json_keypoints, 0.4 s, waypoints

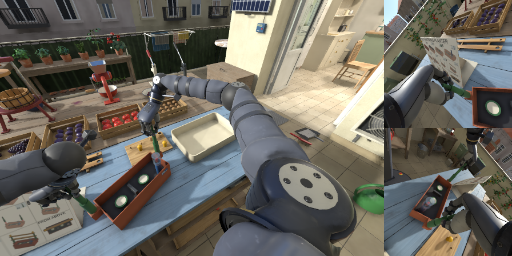R 572 -289 240, 0 0 -100, -13 99 0, 9, tips 16 31 125, 23 53 125, 6 58 126, -10 40 61, -21 40 55. L 516 44 241, 0 0 -100, -75 -66 0, 7, tips 14 -34 125, 25 -61 126, 6 -53 124, -10 -40 62, -21 -39 56. Base. Head -46 40. Camera 109 -61 681, 53 -55 -65, -72 -69 0
{"right": {"points": [572.6, -289.1, 359.9, 574.4, -303.2, 239.9, 570.5, -274.6, 240.0], "thumb": [16.0, 31.5, 124.8], "index": [22.8, 52.9, 124.5], "middle": [6.4, 57.8, 125.9], "ring": [-9.8, 40.4, 61.1], "little": [-20.8, 39.8, 55.1]}, "left": {"points": [516.2, 44.3, 361.5, 505.6, 34.9, 241.5, 526.1, 53.0, 241.4], "thumb": [14.2, -34.3, 124.6], "index": [24.5, -60.7, 126.1], "middle": [6.4, -52.6, 124.1], "ring": [-9.8, -40.3, 62.0], "little": [-20.9, -39.4, 56.4]}, "base": [0.0, 0.0, 0.000], "head": [-0.803, 0.706]}

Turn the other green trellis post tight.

{"right": {"points": [571.3, -288.1, 359.7, 567.0, -297.9, 239.8, 575.9, -280.0, 239.7], "thumb": [15.7, 42.7, 121.8], "index": [22.2, 49.9, 123.2], "middle": [6.0, 50.5, 122.7], "ring": [-9.8, 41.4, 57.4], "little": [-20.9, 40.1, 52.4]}, "left": {"points": [516.0, 45.1, 361.3, 505.7, 43.7, 241.3, 525.4, 46.8, 241.2], "thumb": [15.9, -44.3, 121.6], "index": [23.1, -52.9, 124.0], "middle": [6.4, -50.9, 123.3], "ring": [-9.7, -41.2, 57.5], "little": [-20.8, -39.5, 53.1]}}
